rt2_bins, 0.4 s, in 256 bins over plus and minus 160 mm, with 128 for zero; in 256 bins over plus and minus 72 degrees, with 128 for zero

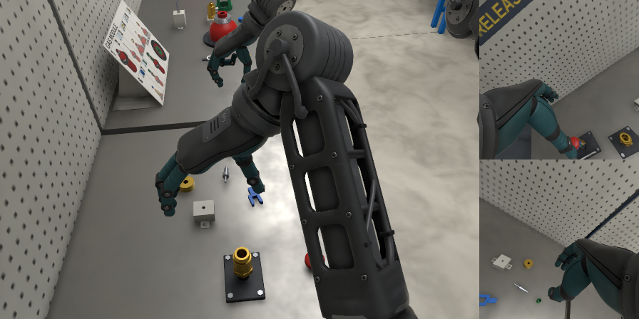R 460 -491 1177, 0 1 -100, 99 -12 0, 45, tips 15 17 124, 24 76 126, 6 78 125, -10 40 66. L 509 -12 1300, 0 0 -100, -100 0 0, 96, tips 15 12 123, 21 -106 124, 4 -106 125, -13 -107 122. Base. Camera 486 322 1669, -3 -73 -69, -100 8 -5

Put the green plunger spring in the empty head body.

0 138 99 63 128 128 117 165 128 129 128 128 127 128 128 126 128 128 128 128 128 128 128 128 128 128 0 128 128 128 128 128 128 128 128 128 128 128 128 128 128 128
